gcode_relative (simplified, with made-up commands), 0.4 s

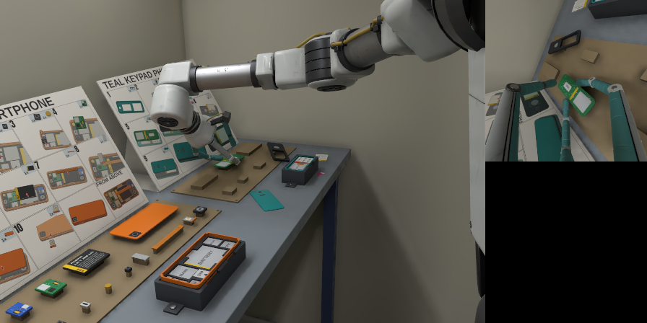R 452 -774 35, -29 -73 -62, 22 57 -79, 46, tips 0 -29 200, 26 15 200, -26 14 200. Base. Camera 204 380 431, 17 -93 -33, -99 -17 -4

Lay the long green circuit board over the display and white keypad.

G91 G1 X0.0 Y0.0 Z0.0 A0.0 B0.0 C0.0 S25.8
M100 (index) -7.7 -2.7 0.3
M100 (middle) 7.6 -2.5 -0.1
